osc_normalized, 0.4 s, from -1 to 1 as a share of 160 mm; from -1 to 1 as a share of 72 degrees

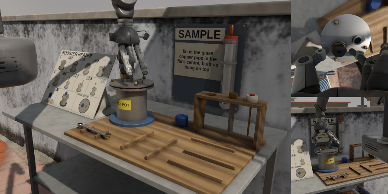R 641 250 212, -1 -3 -100, -36 -93 3, 62, tips 0 -44 176, 30 121 160, 0 41 178, -30 121 160. Base. Camera -30 -565 385, 67 70 -26, 72 -69 0

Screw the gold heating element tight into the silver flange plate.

[0.006, 0.003, 0.004, 0.006, 0.021, 0.653, 0.22, 0.000, 0.006, 0.000, 0.000, 0.000, 0.000, 0.000, 0.000, 0.000, 0.000, 0.000, 0.000, 0.000, 0.000, 0.000]
